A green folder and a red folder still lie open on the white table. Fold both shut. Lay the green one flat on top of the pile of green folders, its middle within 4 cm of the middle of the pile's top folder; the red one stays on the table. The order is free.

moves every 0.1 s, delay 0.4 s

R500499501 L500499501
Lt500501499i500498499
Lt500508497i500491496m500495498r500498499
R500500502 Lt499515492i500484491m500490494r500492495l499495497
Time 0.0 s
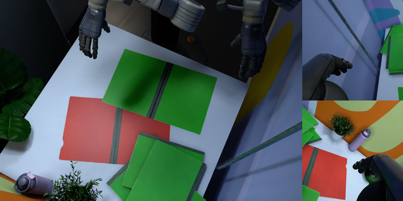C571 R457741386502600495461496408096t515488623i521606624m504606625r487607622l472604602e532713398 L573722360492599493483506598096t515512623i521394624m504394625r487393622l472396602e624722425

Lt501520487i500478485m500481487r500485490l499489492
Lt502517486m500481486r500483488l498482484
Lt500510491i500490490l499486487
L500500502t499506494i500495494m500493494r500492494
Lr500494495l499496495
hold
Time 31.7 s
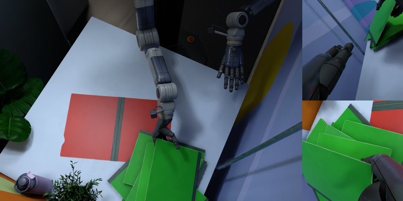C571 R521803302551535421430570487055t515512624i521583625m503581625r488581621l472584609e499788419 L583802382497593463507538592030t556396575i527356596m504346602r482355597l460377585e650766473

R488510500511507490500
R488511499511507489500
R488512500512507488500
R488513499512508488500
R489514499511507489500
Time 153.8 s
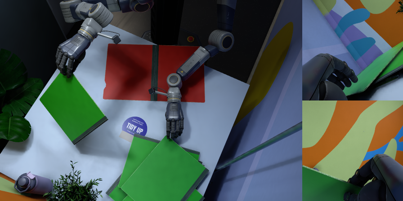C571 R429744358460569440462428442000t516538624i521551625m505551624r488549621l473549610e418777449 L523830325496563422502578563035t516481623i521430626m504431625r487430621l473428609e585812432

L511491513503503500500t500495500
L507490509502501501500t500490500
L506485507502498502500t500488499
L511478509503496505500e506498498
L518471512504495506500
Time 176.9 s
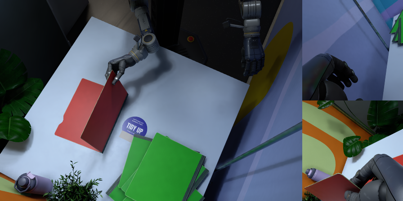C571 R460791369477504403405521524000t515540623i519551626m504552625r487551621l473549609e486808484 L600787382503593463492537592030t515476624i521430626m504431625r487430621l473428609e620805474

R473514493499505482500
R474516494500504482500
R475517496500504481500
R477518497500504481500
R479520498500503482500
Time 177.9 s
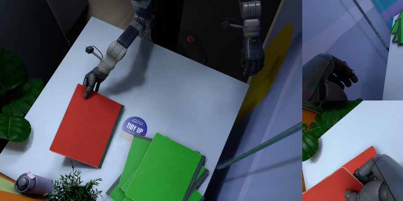C571 R430808361468521408445575536000t517541623i524552626m504551625r487550621l472550609e493813460 L600787382503593463492537592030t515476624i521430626m504431625r487430621l473428609e620805474

hold
hold
hold
hold
R501499501
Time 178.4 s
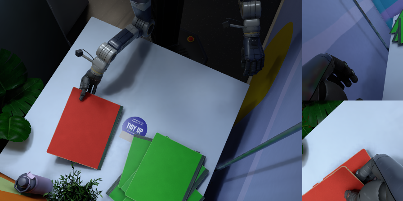C571 R425814360469525408458583537000t516541623i521552626m504552625r487550621l473549609e492813454 L600787382503593463492537592030t515476624i521430626m504431625r487430621l473428609e620805474

R501499502
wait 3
R500500501500500498500t500510496i500491496m500499499r500499500 Lt500509500i500492499m500492500r500491500l500491500
R499502501501500496500t501500500i500499500m500499500r500499500l500500501 Lt500517500i500484499m500485500r500484500l500483500
R497504501501501493500t500499500i500502500m500502500r500502500l500502500 Lt500524500i500477500m500481501r500476500l500480498
R496505501502501491500t500498500i499503500m500503500r500503500l500503500 Lt500523500i500474500m500476500r500474500l500481495
R495507502502501488500t500497500i499503500m500504500r500504500l500504499 Lt501519500m500477500l500486495
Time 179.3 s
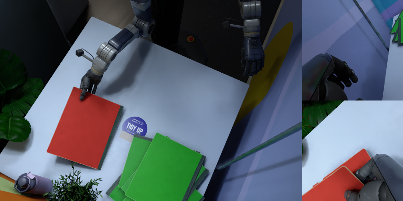C571 R425813361469525408458583537000t516541623i521552626m504552625r487550621l473549609e492813454 L600787382503593463492537592030t515476624i521430626m504431625r487430621l473428609e620805474

R495508502502501487500t500493500i500511499m500509500r500510500l500510500 Lt500514498i500491499l500491496
R495508502502501487500t499482500i500522498m500511500r500516500l501524499 Li500496498r500494500l500494497
R495508502503501487500t499475500i501527497m500521500r500519501l502529499
R495508501503502487500t499477500i501524499m500523500r500520501l501526499
R495508501502502487500t500487500i501513500l501516499
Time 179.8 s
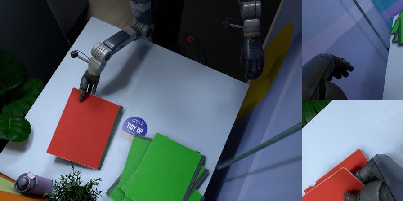C571 R424816361472532409471587540002t516537624i520553626m504554625r487553621l472553610e491813448 L600787382503593463492537592090t515505625i521398625m504401626r487399622l472402605e620805474

R495507503502501488500m500509500l500505500
R496506505503501489500r500506500
R498505508504501491500l499498501
R500504511505501493500
R501501515506500496500
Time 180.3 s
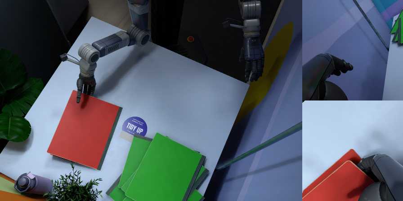C571 R421822361479542412495590544057t515510624i521584625m504581625r487579622l473588609e487811438 L600787382503593463492537592096t515512623i521398626m504394626r487393622l472396602e620805474

R502500518507500498500l500499500
R503499519507500499500
R504500519507500499500
R503500517506500499500
R502500515505500499500
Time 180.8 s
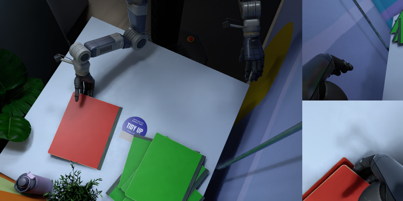C571 R421825366485552416509585551060t515509624i521585625m504584625r487585622l472587609e484809433 L600787382503593463492537592096t515512623i521398626m504394626r487393622l472396602e620805474

R502500511504500499500
R502498507503500499500
R501490504
R501483503
R503483504
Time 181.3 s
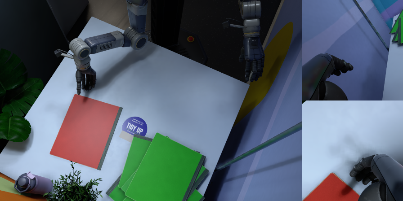C571 R422826376486562423511578561060t515509624i521585625m504584625r487585622l472587609e484809434 L600787382503593463492537592096t515512623i521398626m504394626r487393622l472396602e620805474

R503483505500500501500e503497489
R503483505e516492474
R501482505499501501500e527482457
R505485507e536472448
R516485516501500499500e540468454
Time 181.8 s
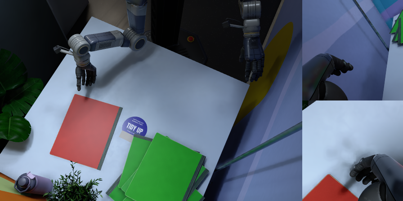C571 R423821378487564425511577563060t515509624i521585625m504584625r487585622l472587609e483809432 L600787382503593463492537592096t515512623i521398626m504394626r487393622l472396602e620805474

R525482526e539465461
R522482526e531469471
R516487519e520477482
R507493510e509487491
R501497504e502495496
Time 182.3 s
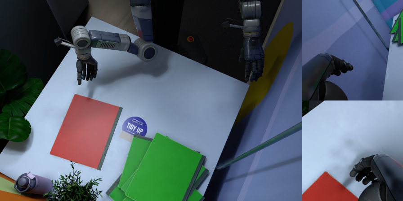C571 R427811383486564424511577563060t515509624i521585625m504584625r487585622l472587609e497798411 L600787382503593463492537592096t515512623i521398626m504394626r487393622l472396602e620805474

R499499501500500500500
hold
hold
hold
hold
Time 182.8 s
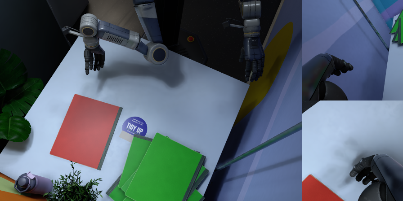C571 R435806391486564425511577563060t515509624i521585625m504584625r487585622l472587609e507787402 L600787382503593463492537592096t515512623i521398626m504394626r487393622l472396602e620806474

hold
hold
hold
hold
hold
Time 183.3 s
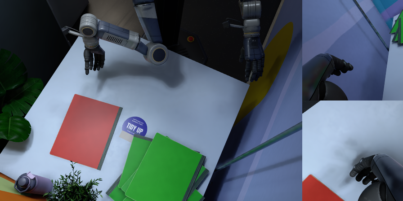C571 R434806391486564425511577563060t515509624i521585625m504584625r487585622l472587609e507787401 L600787382503593463492537592096t515512623i521398626m504394626r487393622l472396602e620806474

hold
hold
hold
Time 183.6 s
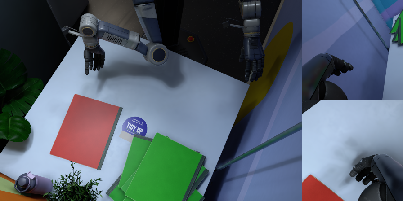C571 R434806391486564425511577563060t515509624i521585625m504584625r487585622l472587609e507787402 L600787382503593463492537592096t515512623i521398626m504394626r487393622l472396602e620806474

hold
hold
hold
hold
hold
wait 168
done
